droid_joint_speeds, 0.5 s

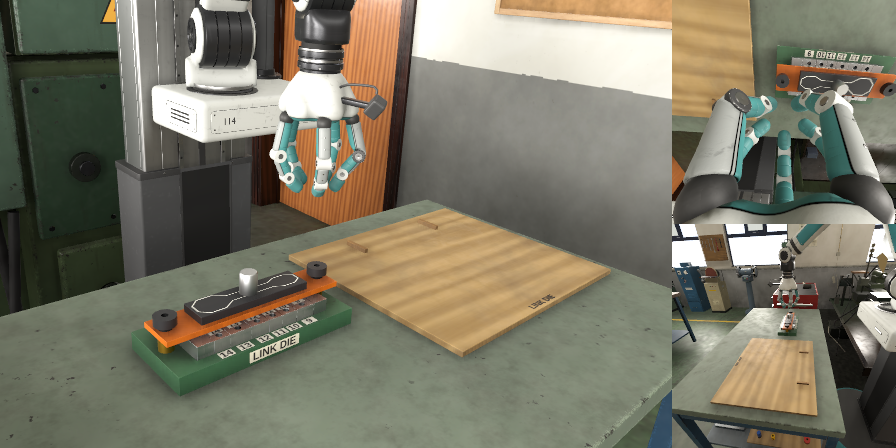R joints 18 20 108 0 53 121, 539 -152 203, 0 0 -100, -76 -66 0, 38, tips 0 -27 146, 26 -8 147, 16 22 147, -15 22 146, -25 -8 147. Torso joints 742. Base. Camera 1150 -684 457, -68 64 -36, 67 74 6

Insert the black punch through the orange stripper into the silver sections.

[-0.03, -0.02, 0.02, 0.01, -0.01, -0.01, 0.76, 0.000, 0.000, 0.000, 0.000, 0.000, 0.000, 0.000, 0.000, 0.000, 0.000, 0.000, 0.000, 0.000, 0.000, 0.000, 0.000, 0.000, 0.000, 0.000]
